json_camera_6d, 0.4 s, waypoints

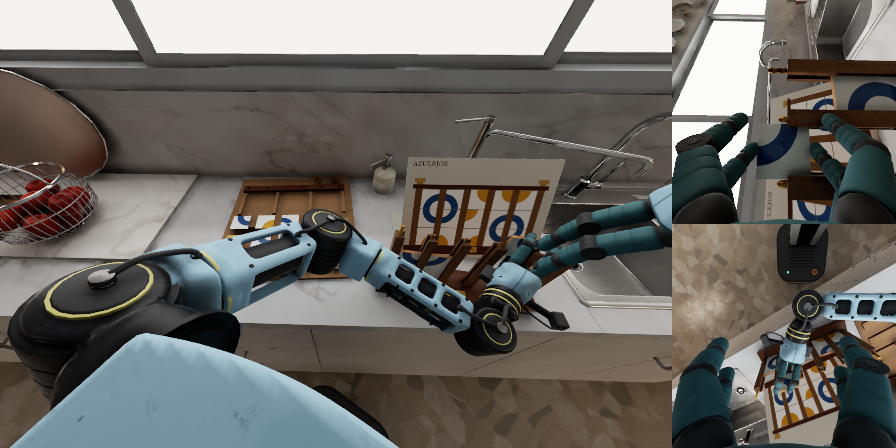R 306 60 246, 0 66 75, -85 -39 35, 112, tips 19 -66 131, 19 66 131, -19 66 131, -19 -66 131. L 399 63 469, 73 -51 45, 0 67 75, 76, tips 18 47 131, 19 -45 131, -19 -36 131, -19 36 132. Base. Head 32 49. Camera 1531, 0 -66 -75
{"right": {"position": [0.306, 0.060, 0.246], "rotation": [-0.522, 0.641, -0.563, -0.853, -0.392, 0.345], "gripper": 0.112, "thumb": [0.019, -0.066, 0.131], "index": [0.019, 0.066, 0.131], "middle": [-0.019, 0.066, 0.131], "ring": [-0.019, -0.066, 0.131]}, "left": {"position": [0.399, 0.063, 0.469], "rotation": [0.684, 0.543, -0.488, 0.005, 0.665, 0.747], "gripper": 0.076, "thumb": [0.018, 0.047, 0.131], "index": [0.019, -0.045, 0.131], "middle": [-0.019, -0.036, 0.131], "ring": [-0.019, 0.036, 0.132]}, "base": [0.000, 0.000, 0.000], "head": [0.550, 0.849]}

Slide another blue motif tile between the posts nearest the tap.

{"right": {"position": [0.306, 0.059, 0.246], "rotation": [-0.522, 0.641, -0.562, -0.853, -0.392, 0.346], "gripper": 0.112, "thumb": [0.019, -0.066, 0.131], "index": [0.019, 0.066, 0.131], "middle": [-0.019, 0.066, 0.131], "ring": [-0.019, -0.066, 0.131]}, "left": {"position": [0.399, 0.086, 0.495], "rotation": [0.683, 0.537, -0.495, 0.019, 0.665, 0.747], "gripper": 0.097, "thumb": [0.018, 0.057, 0.131], "index": [0.019, -0.057, 0.131], "middle": [-0.019, -0.050, 0.134], "ring": [-0.019, 0.046, 0.134]}, "base": [0.000, 0.000, 0.000], "head": [0.550, 0.849]}
